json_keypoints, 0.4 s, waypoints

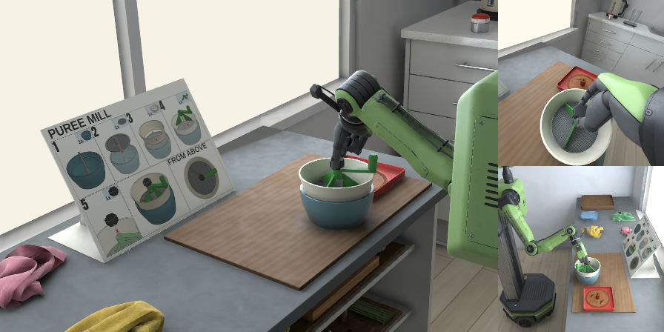R 585 -415 148, 33 13 -93, 16 -98 -8, 12, tips 8 27 123, 15 65 125, 7 44 63, -10 42 57. Base. Camera -189 808 764, 59 -70 -40, -78 -62 -5
{"arm": {"points": [545.5, -430.6, 260.0, 582.6, -398.9, 149.2, 587.8, -430.7, 146.5], "thumb": [8.1, 27.4, 123.1], "index": [15.5, 65.3, 124.9], "middle": [6.8, 44.4, 63.5], "ring": [-9.9, 41.9, 56.5]}, "base": [0.0, 0.0, 0.000]}

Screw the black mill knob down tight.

{"arm": {"points": [530.5, -428.5, 248.5, 582.0, -404.3, 142.3, 584.0, -424.2, 140.7], "thumb": [23.5, 60.5, 109.7], "index": [21.8, 32.5, 110.0], "middle": [6.8, 44.8, 63.3], "ring": [-9.9, 42.4, 56.1]}, "base": [-0.1, 0.0, 0.000]}
